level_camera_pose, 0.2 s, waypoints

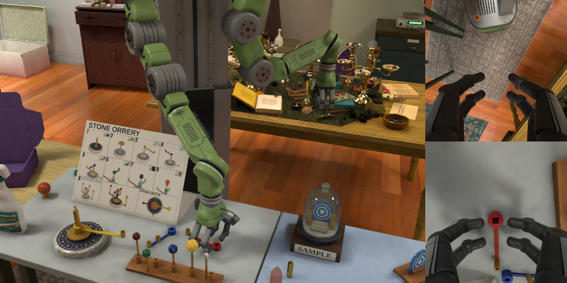R -3 838 970, 0 100 1, -59 1 -81, 35, tips 18 -25 131, 18 25 130, -18 25 131, -18 -26 130. L 426 653 1547, 0 100 0, -2 0 100, 40, tips 18 28 147, 18 -28 147, -18 -28 147, -18 28 146. Base. Camera 847, 0 46 89, 100 0 0
R499709493500600501441501419035t500500500i500500500m500500500r500500500 L607663637500600500498500600040t500500500i500500500m500500500r500500500 B500500500

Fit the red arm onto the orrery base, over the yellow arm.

R499713492500600501441501419034 Li500499499m500499499
